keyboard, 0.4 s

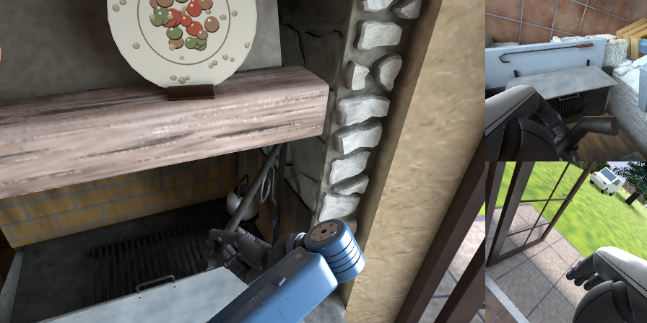R 364 400 23, 0 100 0, 95 0 32, 136, tips 21 -15 175, 30 148 177, 6 149 178, -18 150 173, -40 147 146. L -55 566 513, -81 -3 59, 4 -100 0, 0, tips 23 -53 175, 29 -71 177, 6 -71 176, -17 -82 172, -39 -77 155. Camera 1834, 0 57 82, 100 0 0

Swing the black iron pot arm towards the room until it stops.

R> w1 L> d49 r1 s18 q4
